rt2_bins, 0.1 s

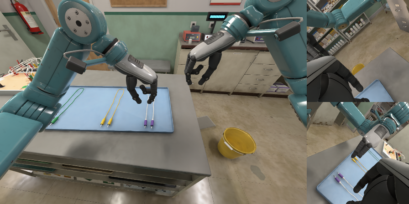R 491 -139 213, -1 0 -100, 0 100 0, 10, tips 15 29 124, 15 65 125, 7 43 74. L 444 28 172, 0 0 -100, 0 100 0, 8, tips 15 -30 124, 16 -62 126, 6 -44 74. Base. Head 0 43. Camera 201 -1 391, 73 0 -68, 0 -100 0

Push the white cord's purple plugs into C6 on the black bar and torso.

0 128 128 128 128 128 128 229 128 128 128 128 128 128 128 128 128 128 128 128 128 128 128 235 128 128 128 128 128 128 128 128 128 127 125 128 128 128
